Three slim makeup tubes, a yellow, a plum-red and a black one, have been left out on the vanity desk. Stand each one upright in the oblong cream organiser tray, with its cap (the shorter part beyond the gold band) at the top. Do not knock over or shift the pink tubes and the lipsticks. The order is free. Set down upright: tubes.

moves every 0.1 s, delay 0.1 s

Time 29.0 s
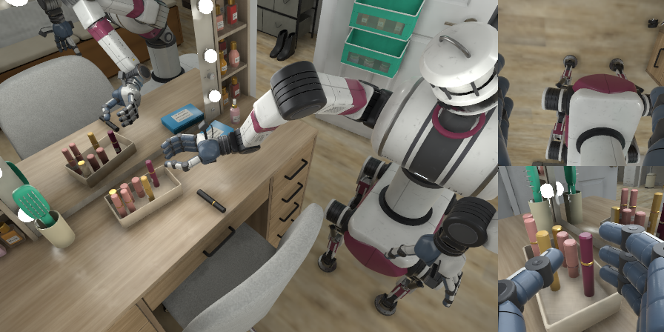C547 R443665406403506476475500597032t500474645i523525647m500524647r477525647e525597385 L602686326500600500425500566126t500576645i523426647m500426647r477426647e661605278

R518471499e534494476
R513479499e525495484
R508487500
R504494501
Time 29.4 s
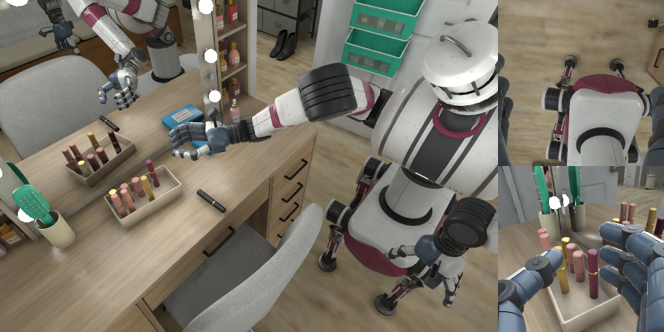C547 R450654405403506475475500597033t500474645i523525647m500524647r477525647e538592377 L602686326500600500425500566126t500576645i523426647m500426647r477426647e661605278

hold
hold
hold
hold
R500496500e499491509 L500497500
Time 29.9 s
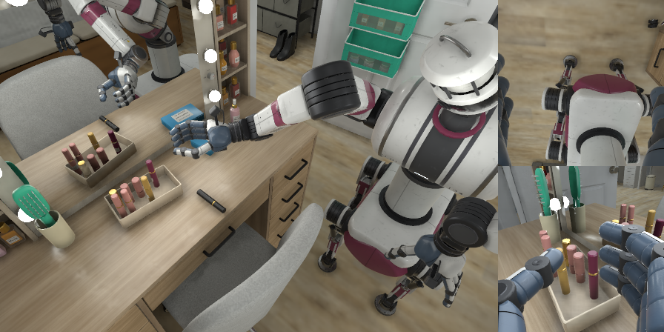C547 R450653405403506476475500597033t500474645i523525647m500524647r477525647e539591377 L602686326500600500425500566126t500576645i523426647m500426647r477426647e661605278

R501487501499500501500e497468531 L500489500499500501500e504483508
R502477503e496450551 L500479501e507470515
R502470503499500501500e498445560 L501471502499500501500e510463519
R501468501e500449562 L501469501499500501500e511462520
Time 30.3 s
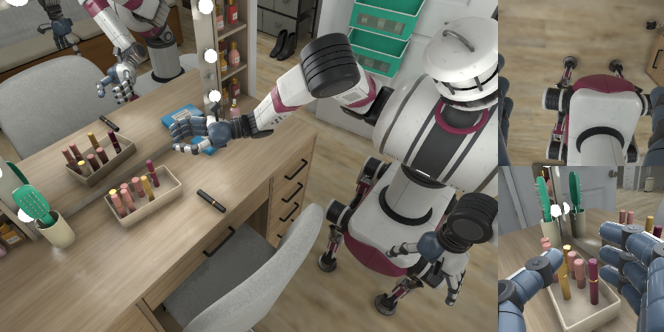C547 R451648406403504476476500597033t500474645i523525647m500524647r477525647e539579389 L602682326499600499425500566126t500576645i523426647m500426647r477426647e663599281

R500476500e499462550 L501476500e508469517
R500482499e498471541 L499481500e506474514
R500483499e496475539 L500482500e505475514
R500483500e494477541 L500481500501500499500e505475514
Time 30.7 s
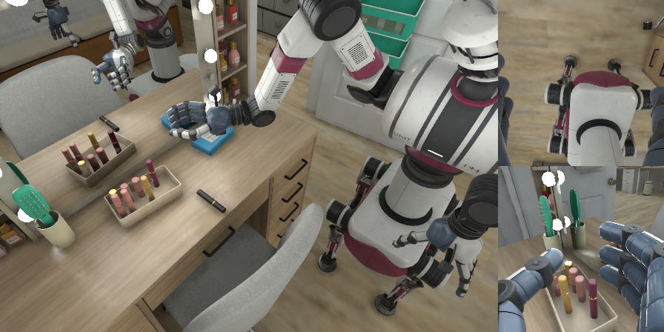C547 R451636406403503476476500597033t500474645i523525647m500524647r477525647e539562410 L602670326498600498425500566126t500576645i523426647m500426647r477426647e667585289

R499488499501500499500e490482540 L500486500e502479512
R497497497502500498500e486490537 L499495499501500499500e499485509
R498503498e488497526 L499501499501500499500e498493504
hold
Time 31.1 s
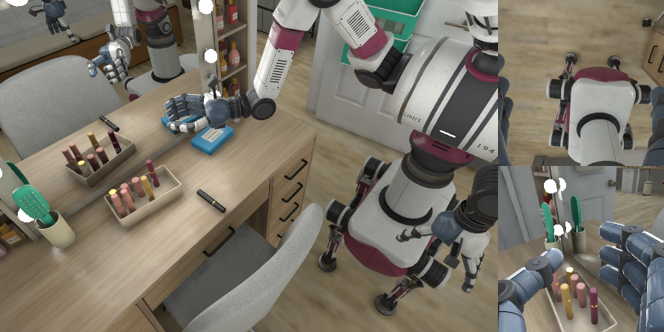C547 R450631406403504476476500597033t500474645i523525647m500524647r477525647e535554427 L602665327499600499425500566126t500576645i523426647m500426647r477426647e668576294

hold
R500498499 L500498499
hold
R500499500500499500500
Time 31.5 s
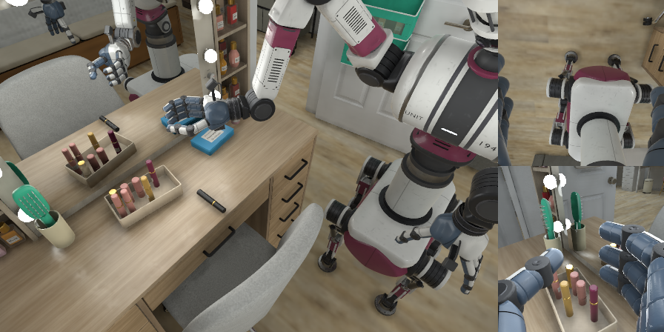C547 R450632405403506476476499597033t500474645i523525647m500524647r477525647e534555429 L602666326500600500425500566126t500576645i523426647m500426647r477426647e668576294

R499499494501497500500
R498498488502494501500
R499498480504489502500
R499500473507485503500
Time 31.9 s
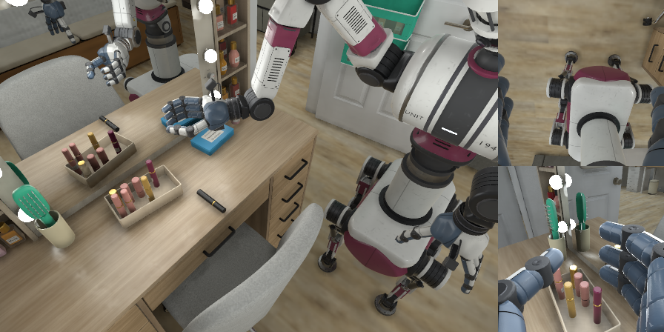C547 R450632403404505472472498596033t500474645i523525647m500524647r477525647e534555429 L602665326500600500425500566126t500576645i523426647m500426647r477426647e668576294

R500502469508483502500
R502504468508482502500
R505505470509482501500
R506508472510483501500
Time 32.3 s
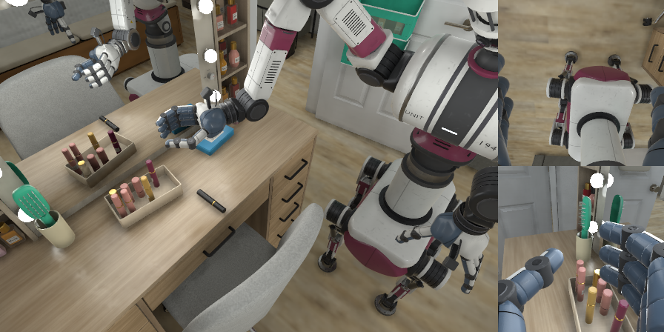C547 R450633390413506451451486586033t500474645i523525647m500525647r477525647e532556428 L602665326500600500425500566126t500576645i523426647m500426647r477426647e668576294

R508510473510483500500
R509512474511483500500e500503492
R510513477511483500500e501502491
R511514478511484499500
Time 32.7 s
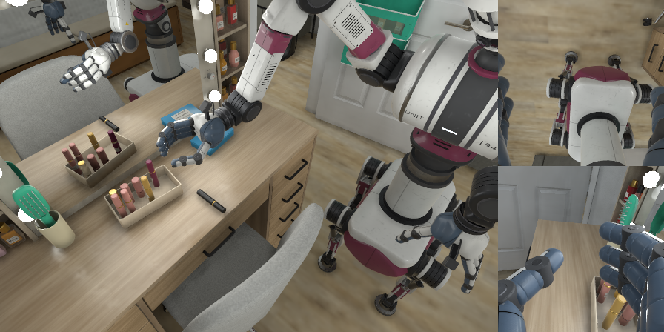C547 R453636379425513435434476571033t500474645i523525647m500525647r477525647e532558425 L602665326500600500425500566126t500576645i523426647m500426647r477426647e668576294

R512516481512485499500
R513517483513485499500
R513518485513485499500
R514520487513485498500
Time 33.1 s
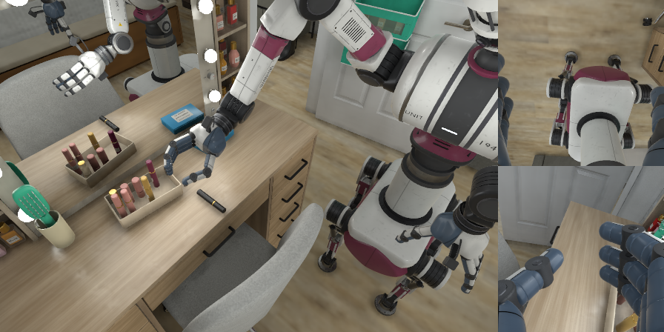C547 R459644369444528422419465546033t500474645i523525647m500525647r477525647e532559421 L602665326500600500425500566126t500576645i523426647m500426647r477426647e668576294

R513520490514486498500
R513520492514487498500
R513520494515487499500
R513521496515487499500
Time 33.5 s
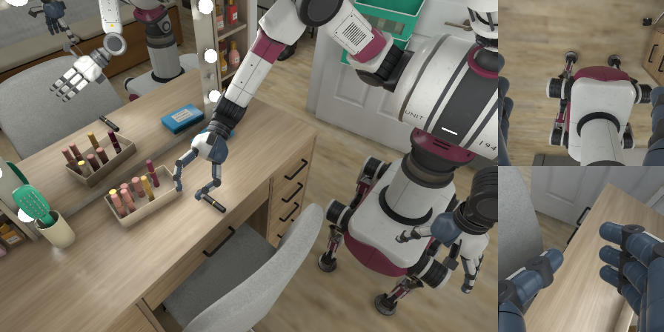C547 R465653364461545420411461521033t500474645i523525647m500525647r477525647e532561418 L602665326500600500425500566126t500576645i523426647m500426647r477426647e668576294

R513521499515488499500
R512521501515488499500
R511520503516488499500
R510519504516489499500
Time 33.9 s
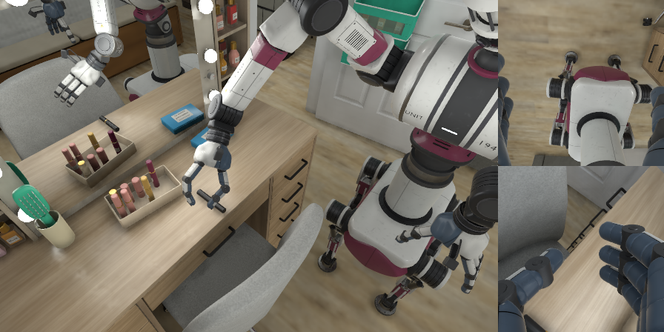C547 R470662364476563426408460496033t500474645i523525647m500525647r477525647e533563412 L602665326500600500425500566126t500576645i523426647m500426647r477426647e668576294

R510519506516489499500
R509518507516489500500
R507518509517489500500
R506516510517490500500
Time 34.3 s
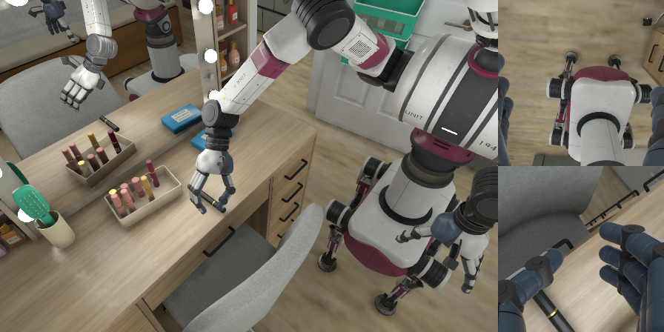C547 R475671366488579440411465472033t500474645i523525647m500525647r477525647e536567404 L602665326500600500425500566126t500576645i523426647m500426647r477426647e668575294

R505515511517490501500
R504514512517490502500
R502512512517490502500
R501510513517490502500
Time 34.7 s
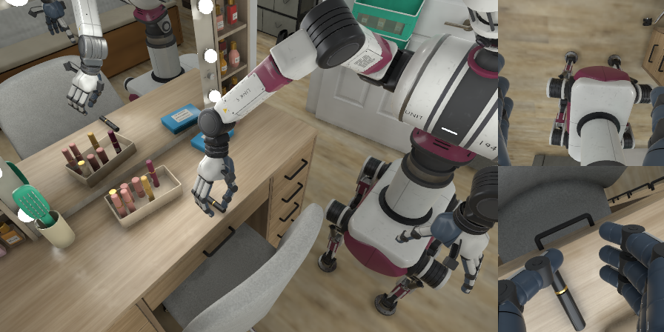C547 R477678371495591460417474451033t500474645i523525647m500525647r477525647e540572394 L602665326500600500425500566126t500576645i523426647m500426647r477426647e668575294

R500509514517490502500
R499508513516491502500
R497506513516491503500
R496504512516491503500
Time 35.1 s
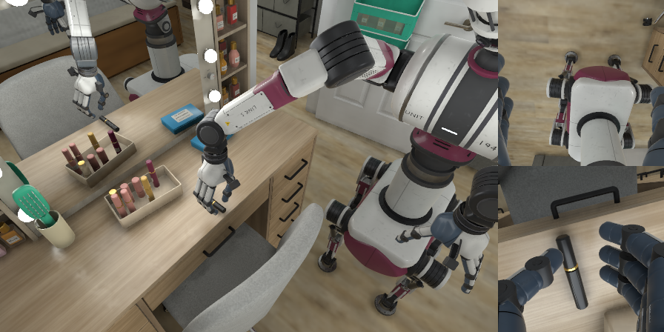C547 R477681377497598479425484436033t500474645i523525647m500525647r477525647e544579386 L602665326500600500425500566126t500576645i523426647m500426647r477426647e668575294

R497502509513493503500
R498501505508495502500
R498501503504497501500
R499500501
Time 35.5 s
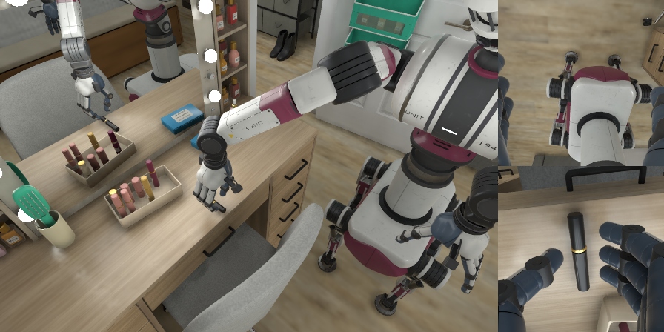C547 R476683382494600500434496425033t500474645i523525647m500525647r477525647e548584381 L602665326500600500425500566126t500576645i523426647m500426647r477426647e668576294

hold
hold
R500509500t500506500i500494500m500494500r500494500
R500517501
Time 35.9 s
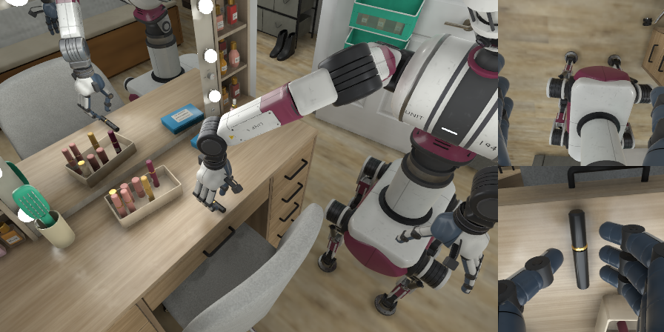C547 R476683382494600501435496424033t500474645i523525647m500524647r477525647e548584380 L602665326500600500425500566126t500576645i523426647m500426647r477426647e668576294

R500521501i500494500m500494500r500494500
R500518500t500506500i500494500m500494500r500494500
R500513500t500506500i500494500m500494500r500494500
R500508499t500506500i500494500m500494500r500494500
